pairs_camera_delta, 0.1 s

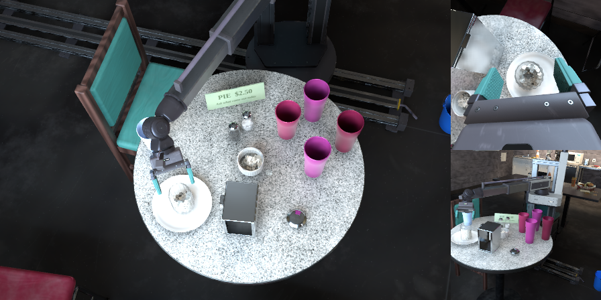R -153 104 1662, 29 93 23, -95 31 -7, 94. Base. Camera 1708, -7 -42 -91

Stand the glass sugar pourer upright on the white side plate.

position x=-2 y=-11 z=-24 rotation rx=+0.9 ry=-0.3 rz=+0.1
